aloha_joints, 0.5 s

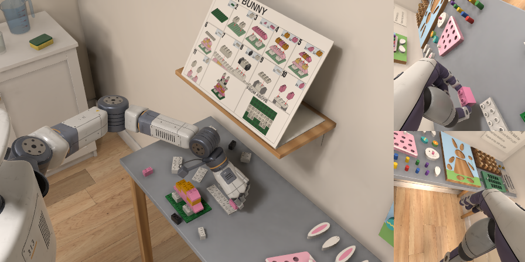R joints 68 62 -42 135 -113 101 -120, 444 -238 1027, 0 0 -100, 100 0 0, 96, tips 15 -12 123, 21 106 124, 4 106 125, -13 107 122, -28 104 102. L joints 64 57 -65 95 79 -53 -33, 619 268 866, 27 16 -95, -49 87 0, 15, tips 15 -24 124, 15 -65 125, 7 -44 64, -10 -41 58, -21 -40 52. Torso joints 624. Base. Camera 449 -612 1944, 4 75 -66, 100 -6 0
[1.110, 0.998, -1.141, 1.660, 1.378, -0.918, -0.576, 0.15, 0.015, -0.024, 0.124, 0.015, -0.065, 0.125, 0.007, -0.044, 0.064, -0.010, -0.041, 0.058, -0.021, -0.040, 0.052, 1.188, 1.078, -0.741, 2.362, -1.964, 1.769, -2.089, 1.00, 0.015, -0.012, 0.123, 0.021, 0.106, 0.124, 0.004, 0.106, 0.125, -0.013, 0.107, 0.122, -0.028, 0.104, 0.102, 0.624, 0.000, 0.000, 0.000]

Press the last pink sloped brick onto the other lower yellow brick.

[1.139, 1.118, -1.155, 1.996, 0.908, -1.161, 0.333, 0.00, 0.017, -0.048, 0.118, 0.018, -0.043, 0.118, 0.007, -0.045, 0.063, -0.010, -0.043, 0.055, -0.022, -0.042, 0.051, 1.193, 1.075, -0.741, 2.361, -1.962, 1.774, -2.089, 1.00, 0.015, -0.012, 0.123, 0.021, 0.106, 0.124, 0.004, 0.106, 0.125, -0.013, 0.107, 0.122, -0.028, 0.104, 0.102, 0.623, 0.000, 0.000, 0.000]
